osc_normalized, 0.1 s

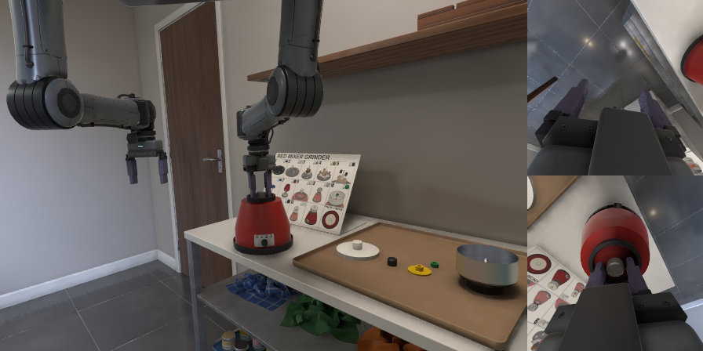R 404 -115 171, 0 0 -100, -35 94 0, 40. L 381 234 231, 0 0 -100, -15 -99 0, 94. Base. Camera -559 -178 365, 99 5 -14, 5 -100 -5

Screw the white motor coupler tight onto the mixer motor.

[0.000, 0.000, 0.000, 0.004, 0.006, 0.334, 0.15, 0.000, 0.000, 0.000, 0.000, 0.000, 0.000, -1.00, 0.000, 0.000, 0.000]
